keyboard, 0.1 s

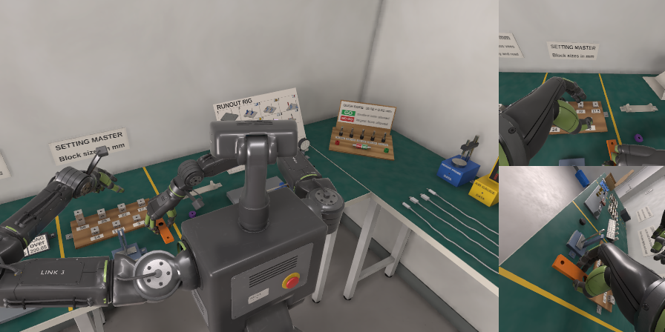R -264 814 819, -9 98 15, -87 -1 -49, 23, tips 15 27 124, 24 64 126, 6 65 125, -9 40 60, -20 39 54. L -402 678 863, 46 77 44, 69 0 -73, 40, tips 15 -19 124, 23 -74 125, 6 -74 125, -10 -40 66, -21 -39 60. Base. Camera 882, 1 57 82, 100 -2 0

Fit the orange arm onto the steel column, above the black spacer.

R> d12 r20 w1 x15 ring -1 0 -1 L> d1
